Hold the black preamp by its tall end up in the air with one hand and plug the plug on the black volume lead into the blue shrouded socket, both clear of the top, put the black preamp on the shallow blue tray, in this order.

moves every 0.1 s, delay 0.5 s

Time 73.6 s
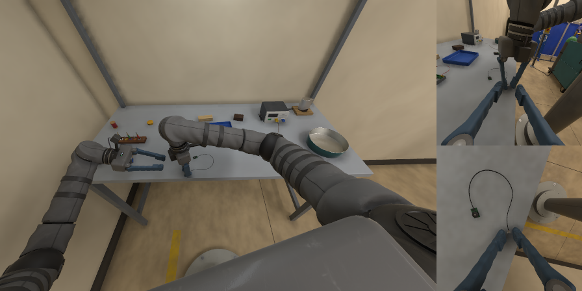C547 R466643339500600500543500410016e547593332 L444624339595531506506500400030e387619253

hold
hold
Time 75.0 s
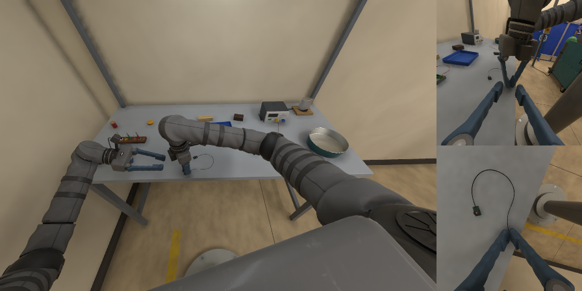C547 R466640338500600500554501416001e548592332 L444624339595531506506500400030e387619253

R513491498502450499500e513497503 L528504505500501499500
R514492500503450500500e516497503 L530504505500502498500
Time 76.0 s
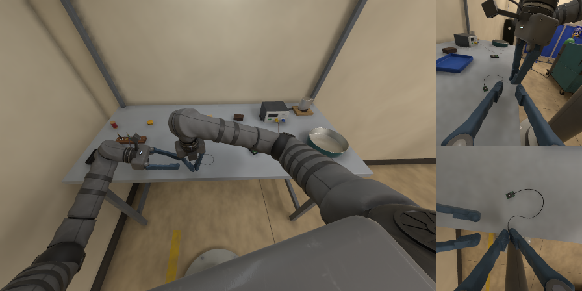C547 R477633337496600506590501544001e559594332 L462627342596528503503500400030e397623258

R535499513502462504500 L530504504500501499500
R534499513501467503500 L530505504500501499500
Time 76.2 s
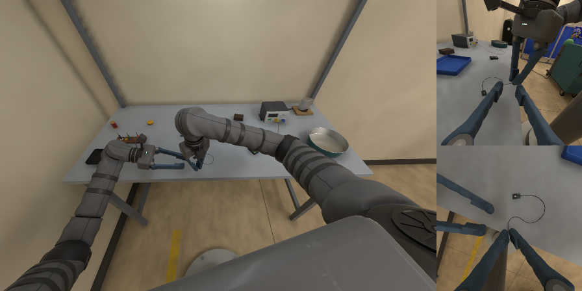C547 R480632338493600506573501568001e563596331 L467628342596527502502499400030e400624259

R529499511501474502500 L529506503500501499500
R523500509501480502500 L529506503
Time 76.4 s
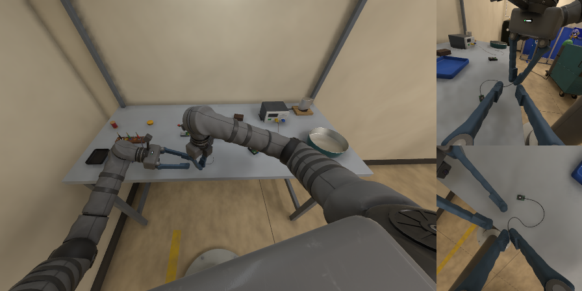C547 R484631339490599505551501586001e568599329 L472628343597526501501500400030e403625261

R514500505500488501500 L527507501500500499500e520506503
R507500503500494500500 L525506501
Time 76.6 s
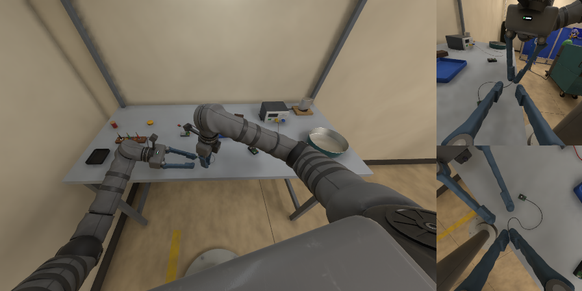C547 R490631341486599504529500596001e575600326 L477629344597526500500500400030e406626262

L520506500
L516505500
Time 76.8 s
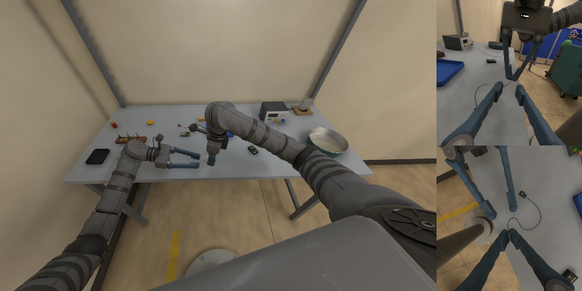C547 R496631343484599502512500599001e579602324 L482630344597525499499500400030e409626263

R500500500 L510503500
hold
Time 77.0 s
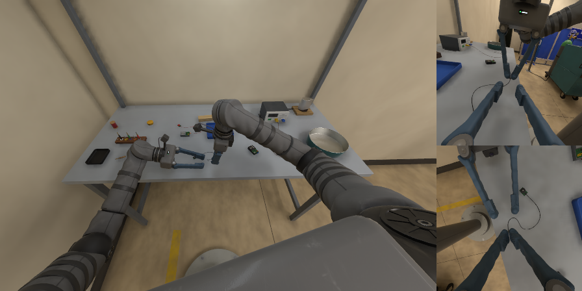C547 R499631344483598500503500600001e582603323 L487631345597524499499500400030e412627264

hold
hold
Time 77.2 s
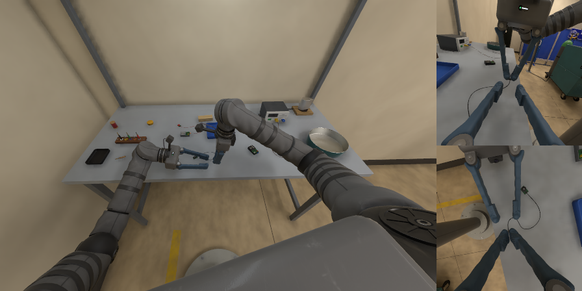C547 R499631345483599500502500600001e582603323 L491632345597524499499500400030e415628264

L503500500500501500486
L505500501500501500470
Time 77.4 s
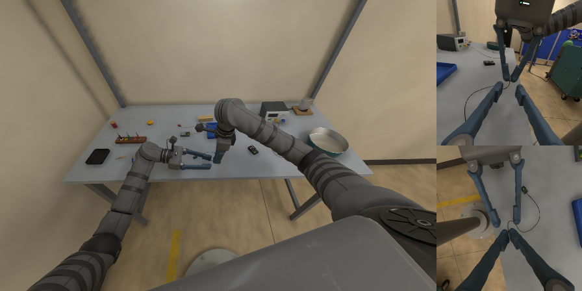C547 R499631345483599500502500600001e582603323 L493633345597524499499500400030e417629264

L505499501
hold
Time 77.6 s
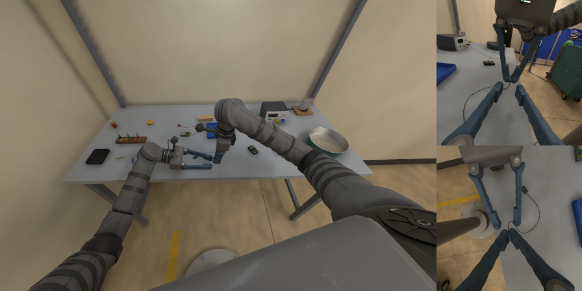C547 R499631345483599500502500600001e582603323 L494633345597524499499500400030e417629264

L501500500
hold
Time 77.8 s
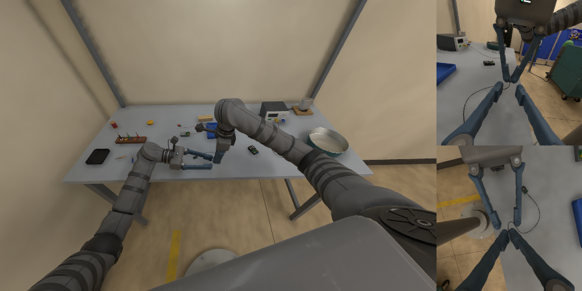C547 R499631345483599500502500600001e582603323 L494633345597524499499500400030e417629264

hold
R500500499500499501512
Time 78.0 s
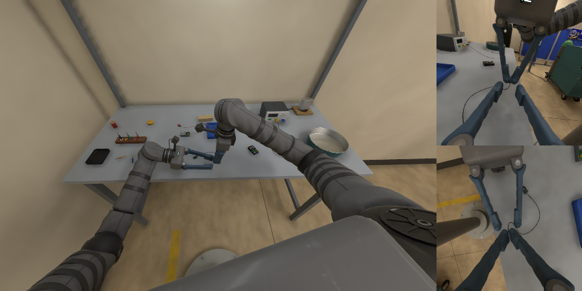C547 R499631345483599500502500600001e582603323 L495633345597524498498500400028e417628264

hold
hold
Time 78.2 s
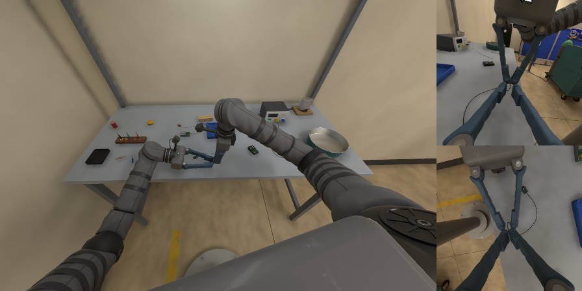C547 R499631345483599501502500600001e582603323 L495633345597524498498500400000e417628265

R499500500500500500500
hold
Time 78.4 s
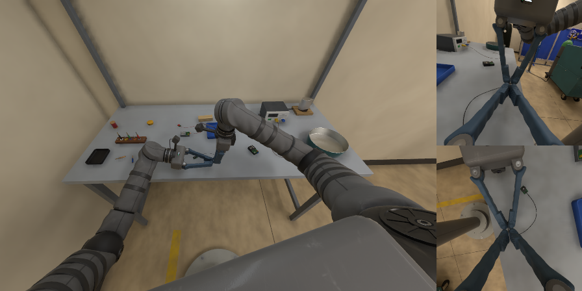C547 R499631345483599500502500600001e582603323 L495633345597524498498500400000e417628264

hold
hold
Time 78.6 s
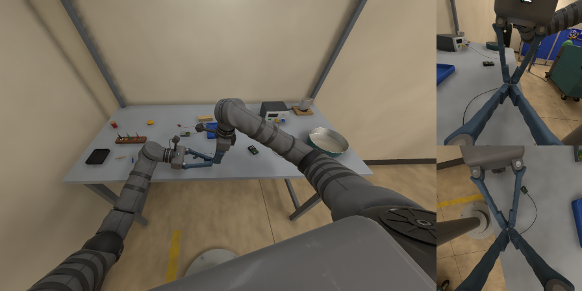C547 R499631345483598500501500600001e582603322 L495633345597524498498500400000e417628264

hold
hold
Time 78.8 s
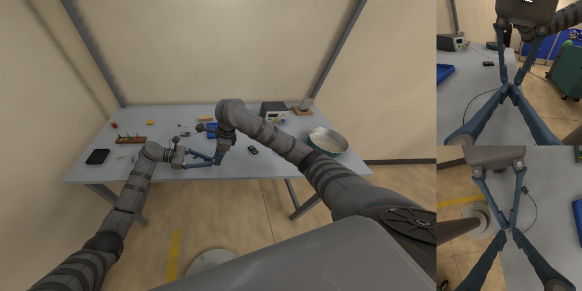C547 R499631345482598500501500600018e582603322 L495633345597524498498500400000e417628265

hold
R510493501500503500500
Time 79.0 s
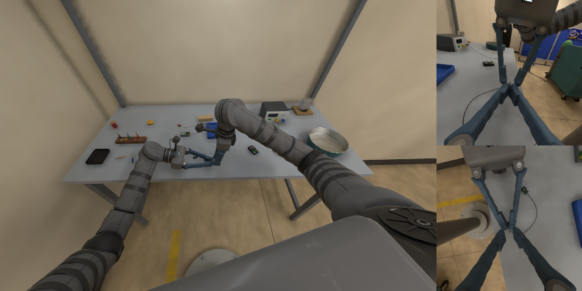C547 R499631345482598500501500600018e582603322 L495633345597524498498500400000e418628264

R520487502500509501512
R527485508501525502500e530487497
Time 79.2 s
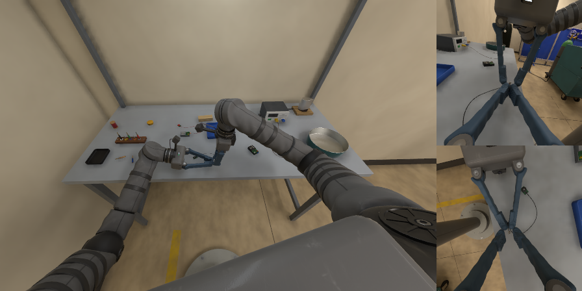C547 R499631345483598500501500600018e582603322 L495633345597524498498500400000e418628264

R527488513501542503530e531488494
R525493517502555504500e528488494
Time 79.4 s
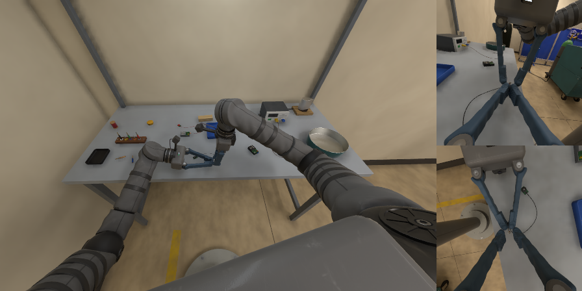C547 R499631345483598500501500600018e582603322 L495633345597524498498500400000e417628264

R522496518503560504500e524487496
R521498518503561504500e519484499 L501498502504498502500
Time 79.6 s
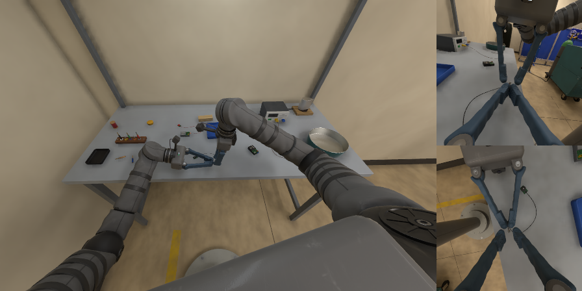C547 R502629345482598501505500600018e585601322 L495633345597524498498500400000e418628264

R520499518504561504500e514481503 L502497505508497505500
R521499519505561503500e509478508 L504495507512495508500
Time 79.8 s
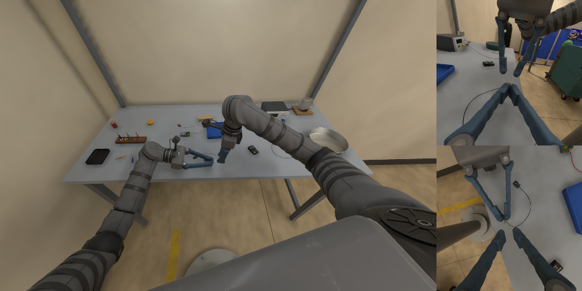C547 R507626347481598506525499597022e590599322 L495633345597524498498500400000e417628264

R521499519505562502500e503475512 L505494510515493509500
R521500518505562501500e497471516 L505492511517492510500
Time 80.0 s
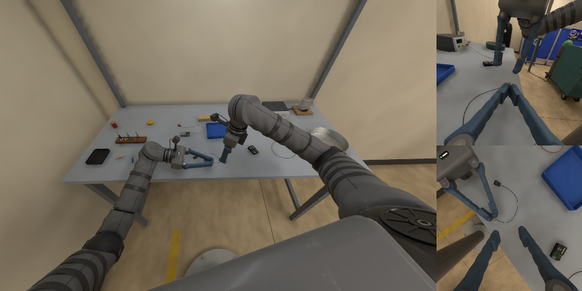C547 R511626350483598514557499582048e595597321 L495633345597524498498500400000e417628264

R522501517505562500500e492467519 L505492512518492511500
R522502517505562499500 L505491512519492511500
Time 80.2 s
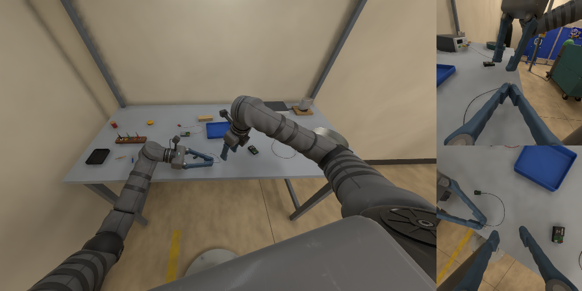C547 R514625353487597521582499557048e598594321 L495632345597526501500504400000e417629264

R522502517505562498500 L505491511519492511500
R522503516505562497500 L504491511519492511500e504505492
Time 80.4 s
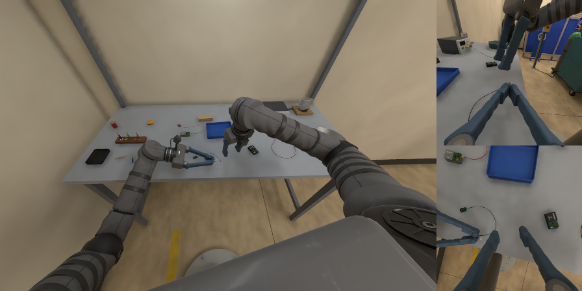C547 R518625356494596527597499524048e599590323 L496631347595531507503512401000e417629263

R522503515504562496500 L504491511518492511500e505505493
R521504514504562495500 L504491511517493510500e506505494
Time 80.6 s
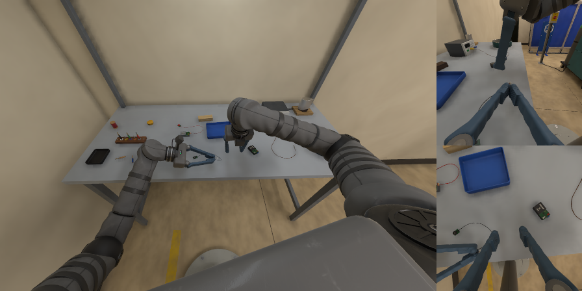C547 R521626359505595530599499488048e598585326 L497630349592536515506523403000e417630262

R521504514503562495500 L504492510516493509500
R520505513502561495500 L503493508513494507500
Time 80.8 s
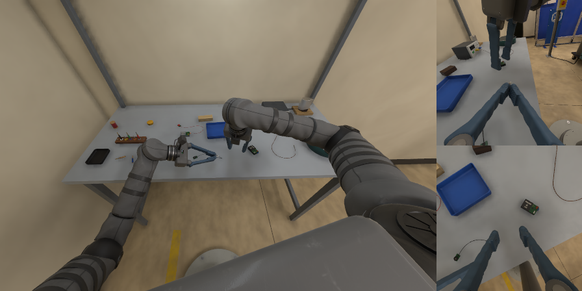C547 R525626362516594529588499453048e595578329 L498629351589540523509534406000e417631261

R520505513501561495500e479476509 L502495506510495506500
R518506513500561495500e480482508 L501497504507497504500
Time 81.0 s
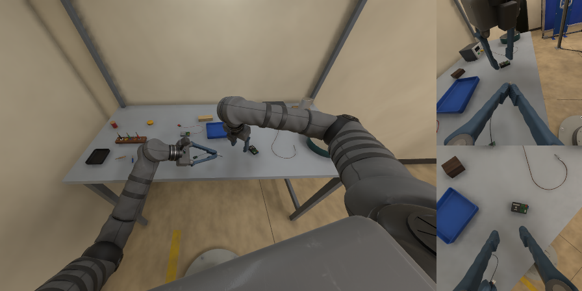C547 R529627364528593523566499425048e592571333 L499627353585542531511545411000e418631259

R517506513499561495500e482487506
R516506512498557495500 L500499501501500500500
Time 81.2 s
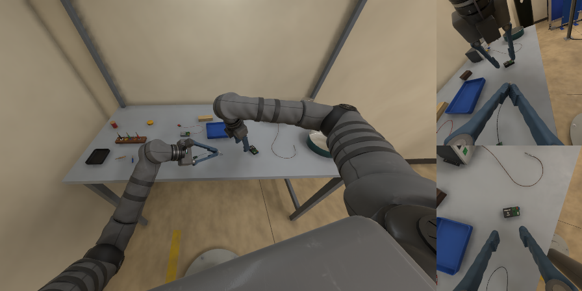C547 R532628367537592513535499406048e588565336 L499626355581544539511554416000e419632258

R514506511498552496500
R511505509499543497500 L500500500
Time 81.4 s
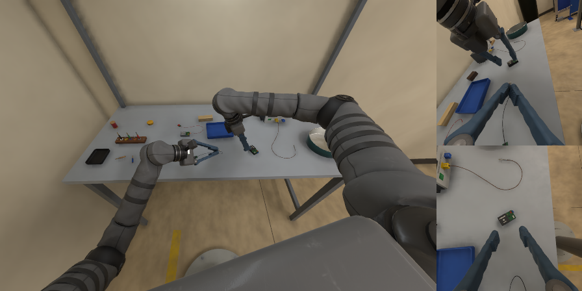C547 R536629369542591499499499400048e585560337 L500625356578544544512560420000e420633258

R508504507499534497500
R505503504500521498500
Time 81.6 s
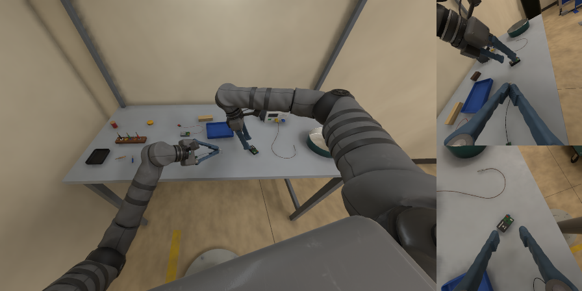C547 R539630371542589482464499407048e581558339 L500624356577544547512562423000e420633257

hold
hold
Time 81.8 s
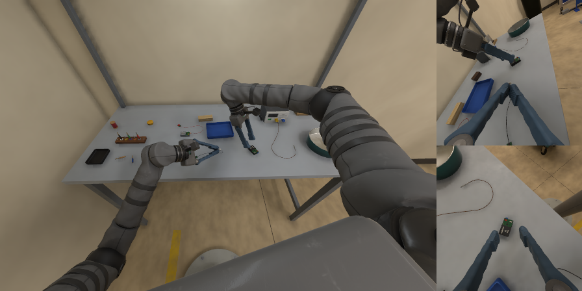C547 R541631373536588468436499423048e579556339 L500624356577544546512562422000e420633257

hold
hold
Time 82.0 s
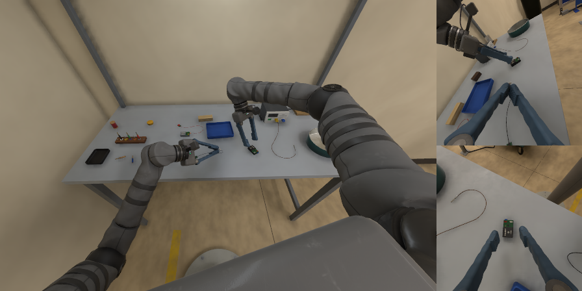C547 R543632374530587460420499440048e578556339 L500624356577544546512562422000e420633257

R502509498500501500500
R505518495
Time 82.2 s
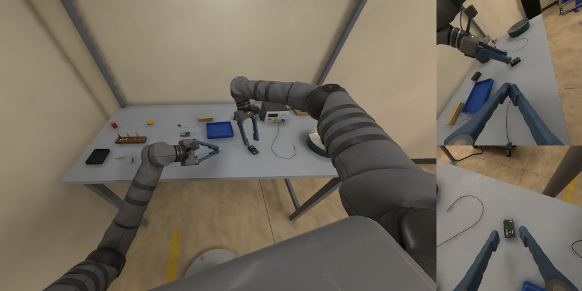C547 R543632375527586458415500447048e577556340 L500624356577544546512562422000e420633257

R505525494
R504526495500501500500
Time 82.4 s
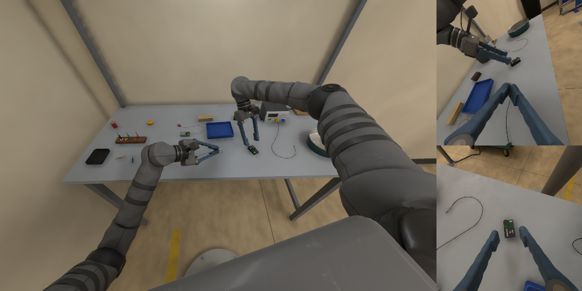C547 R544632375527587458415500447048e578556340 L500624356577543546512562422000e420633257

R502519497
hold
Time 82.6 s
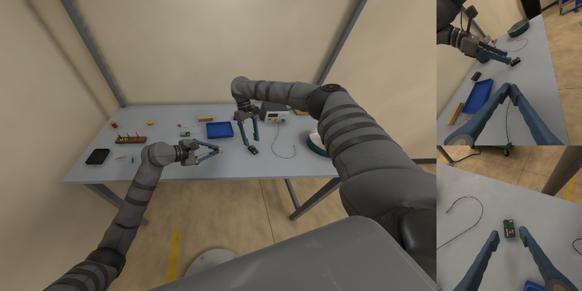C547 R544633375527587458415500447048e578556339 L500624356577543546512562422000e420633257

R500503500
R500501500500500501460
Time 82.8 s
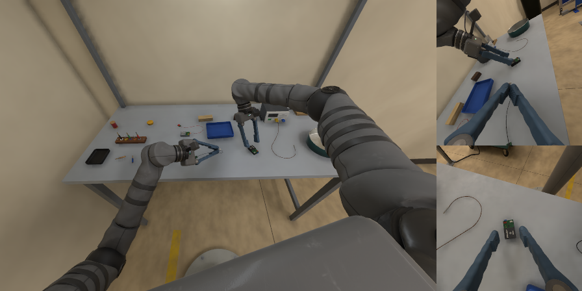C547 R545637373526586457415500448048e579559339 L500624356577544546512562422000e420633257

R500500500500500501460
R500500500500500500460
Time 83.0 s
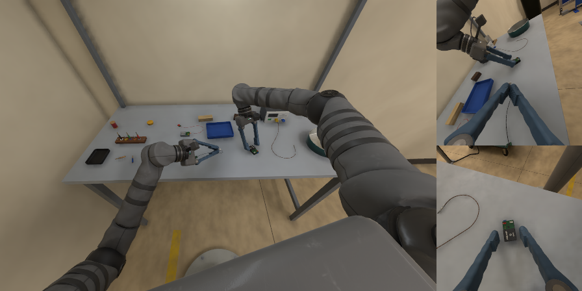C547 R545641373526586457414500448048e579561339 L500624356577544546512562422000e420633257

hold
hold
